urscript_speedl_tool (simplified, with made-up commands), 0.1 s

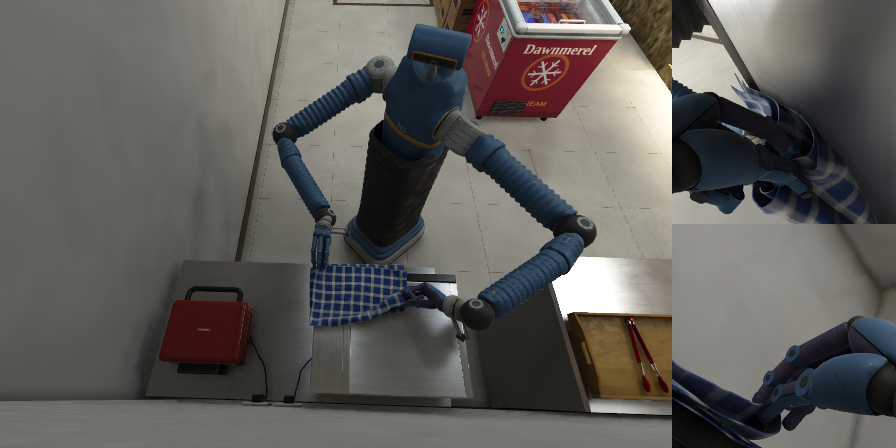R -51 1043 406, -10 14 -98, -2 -99 -14, 0, tips 13 39 144, 24 42 142, 6 48 143, -11 41 138. L 202 1025 262, -93 34 -11, -4 -42 -90, 0, tips 15 -38 144, 23 -51 142, 1 -43 141, -10 -35 58. Camera 2267, 0 88 48, 100 0 0

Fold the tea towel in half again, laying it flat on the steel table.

right: speedl(in_tool([-0.009, 0.045, 0.009, 0.15, 0.00, -0.01]), a=5)
right: rq_move(255)
right: set_thumb([0.000, 0.000, 0.000])
right: set_index([0.000, 0.000, 0.000])
right: set_middle([0.000, 0.000, 0.000])
right: set_ring([0.000, 0.000, 0.000])
left: speedl(in_tool([0.000, 0.000, 0.000, 0.00, 0.00, 0.00]), a=5)
left: rq_move(255)
left: set_thumb([0.000, 0.000, 0.000])
left: set_index([0.000, 0.000, 0.000])
left: set_middle([0.000, 0.000, 0.000])
left: set_ring([0.000, 0.000, 0.000])
